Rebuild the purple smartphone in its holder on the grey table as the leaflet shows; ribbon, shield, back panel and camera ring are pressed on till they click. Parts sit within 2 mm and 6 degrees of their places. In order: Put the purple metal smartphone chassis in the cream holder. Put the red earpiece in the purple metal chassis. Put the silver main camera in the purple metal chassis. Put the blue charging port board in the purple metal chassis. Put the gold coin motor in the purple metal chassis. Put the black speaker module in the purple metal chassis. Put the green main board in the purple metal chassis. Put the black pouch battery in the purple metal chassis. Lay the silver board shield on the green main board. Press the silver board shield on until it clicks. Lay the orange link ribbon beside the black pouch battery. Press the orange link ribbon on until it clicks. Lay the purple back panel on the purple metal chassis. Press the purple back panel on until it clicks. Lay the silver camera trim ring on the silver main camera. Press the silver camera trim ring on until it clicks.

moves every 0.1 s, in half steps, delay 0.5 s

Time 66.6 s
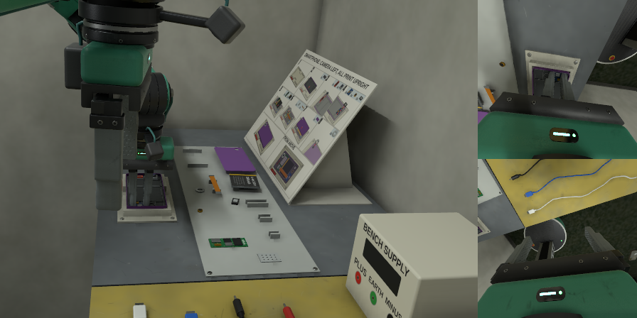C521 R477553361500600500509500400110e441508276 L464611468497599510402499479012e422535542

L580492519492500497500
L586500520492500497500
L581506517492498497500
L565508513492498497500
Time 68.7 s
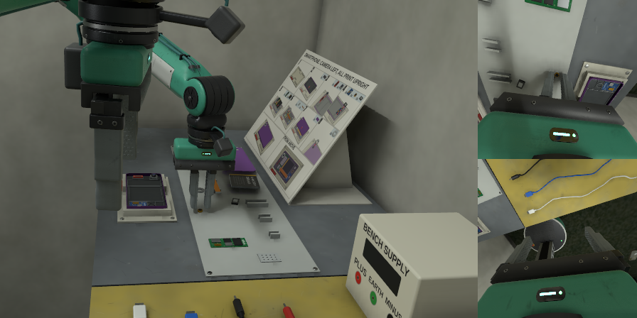C521 R477553361500600500509500400110e441508276 L492613474499600500402499478015e430532538

L498500500500500500493
hold
hold
L498498502
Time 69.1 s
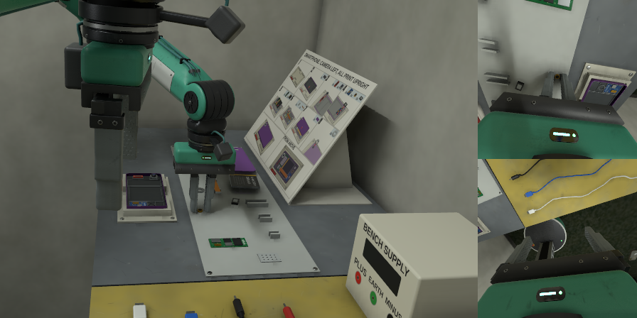C521 R477553361500600500509500400110e441508276 L492614474499600500402499478015e430532537

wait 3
L498492500
L498484500
L492474499
L482466498
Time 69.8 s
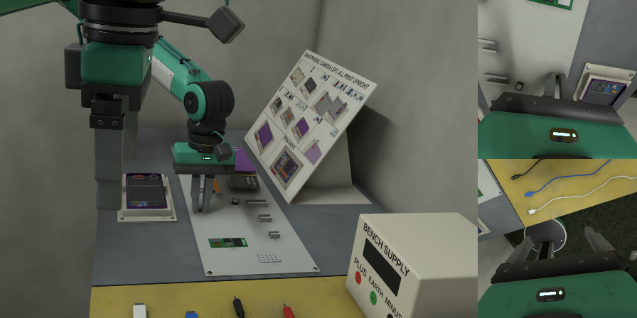C521 R477553361500600500509500400110e441508276 L492614474499600500402499478009e430532537

L462466496
L443472490
L431484488
L427492486
L437500489
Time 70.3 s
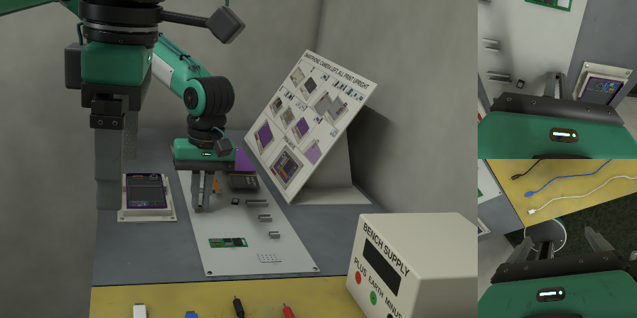C521 R477553361500600500509500400110e441508276 L490610474499600500402499478009e430531539

L449506490
L466510494
L476510495
L488510499
